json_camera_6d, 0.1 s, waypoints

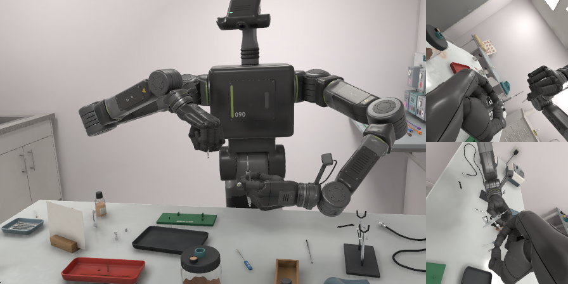R -11 31 1026, 8 98 18, 87 1 -49, 0, tips 18 37 107, 19 52 108, 7 43 70, -10 41 63, -22 39 57. L 81 87 989, -71 -30 63, 70 -19 69, 0, tips 18 -36 106, 19 -55 108, 7 -45 62, -11 -43 55, -23 -42 51. Base. Camera 502, -4 -97 -24
{"right": {"position": [-0.011, 0.031, 1.026], "rotation": [0.479, -0.195, 0.856, 0.874, 0.013, -0.486], "gripper": 0.000, "thumb": [0.018, 0.037, 0.107], "index": [0.019, 0.052, 0.108], "middle": [0.007, 0.043, 0.070], "ring": [-0.010, 0.041, 0.063], "little": [-0.022, 0.039, 0.057]}, "left": {"position": [0.081, 0.087, 0.989], "rotation": [0.087, -0.935, -0.342, 0.696, -0.189, 0.693], "gripper": 0.000, "thumb": [0.018, -0.036, 0.106], "index": [0.019, -0.055, 0.108], "middle": [0.007, -0.045, 0.062], "ring": [-0.011, -0.043, 0.055], "little": [-0.023, -0.042, 0.051]}, "base": [0.000, 0.000, 0.000]}

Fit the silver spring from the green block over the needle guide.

{"right": {"position": [0.044, 0.009, 0.986], "rotation": [0.711, -0.151, 0.687, 0.701, 0.075, -0.709], "gripper": 0.000, "thumb": [0.018, 0.040, 0.105], "index": [0.020, 0.050, 0.107], "middle": [0.006, 0.044, 0.070], "ring": [-0.010, 0.041, 0.063], "little": [-0.021, 0.039, 0.057]}, "left": {"position": [0.081, 0.086, 0.989], "rotation": [0.087, -0.936, -0.342, 0.696, -0.189, 0.693], "gripper": 0.000, "thumb": [0.021, -0.056, 0.094], "index": [0.024, -0.035, 0.090], "middle": [0.007, -0.045, 0.062], "ring": [-0.010, -0.044, 0.056], "little": [-0.022, -0.042, 0.050]}, "base": [0.000, 0.000, 0.001]}
